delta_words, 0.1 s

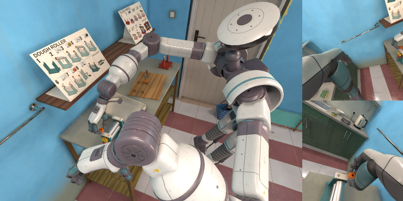R -295 793 628, 1 100 -1, -61 0 -79, 20, tips 21 36 153, 33 76 154, 8 77 154. L -137 501 223, 0 100 0, 100 0 -1, 119, tips 21 14 152, 30 -130 154, 6 -130 154. Base. Camera 1796, 0 67 75, 100 0 0

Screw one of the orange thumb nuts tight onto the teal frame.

R down 2 tipaway 0 close 15t500509498i499496499m501495498 L right 0 tipaway 0 B500500500
